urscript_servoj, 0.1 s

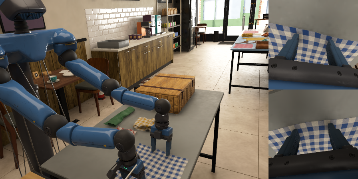R joints -5 53 43 9 -95 -80, 712 -125 819, 1 16 -99, -100 7 0, 69. L joints -6 61 27 10 -87 -86, 729 106 818, 0 -17 -99, 100 -4 1, 66. Torso joints 563. Base. Camera 1074 -663 1451, -49 80 -34, 87 49 -7
servoj([-0.0892, 0.9310, 0.7547, 0.1561, -1.6636, -1.3953]) # right
rq_move(68) # right
servoj([-0.1110, 1.0726, 0.4661, 0.1662, -1.5206, -1.5051]) # left
rq_move(75) # left
set_torso([0.563])
set_base([0.000, 0.000, 0.0000])

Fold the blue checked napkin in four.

servoj([-0.0880, 0.9285, 0.7516, 0.1561, -1.6582, -1.3974]) # right
servoj([-0.1095, 1.0782, 0.4464, 0.1662, -1.5076, -1.5085]) # left
